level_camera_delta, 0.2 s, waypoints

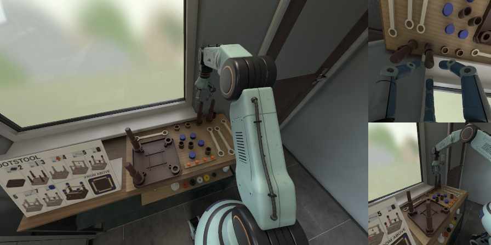R 109 486 627, 0 100 -1, -100 1 5, 45, tips 0 -30 147, 27 15 146, -26 15 147. Base. Camera 743, 0 75 66, 100 0 0

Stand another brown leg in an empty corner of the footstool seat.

R500507499500500500495t500505500i496498500m504497500 B500500500
